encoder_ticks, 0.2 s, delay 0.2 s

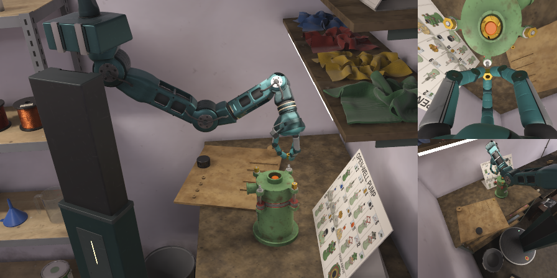R joints 62 49 69 -38 -100 -124, 285 -518 278, 0 0 -100, 65 76 0, 11, tips 0 -13 152, 12 7 151, -12 7 152. Torso joints 814. Base. Camera -928 -946 1041, 75 46 -47, 48 -87 -8
2748,2610,2837,1619,912,640,11,0,-13,152,12,7,151,-12,7,152,814,0,0,2048

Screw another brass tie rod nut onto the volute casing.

2747,2599,2836,1617,925,649,0,0,-5,148,1,0,145,-1,1,145,814,0,0,2048
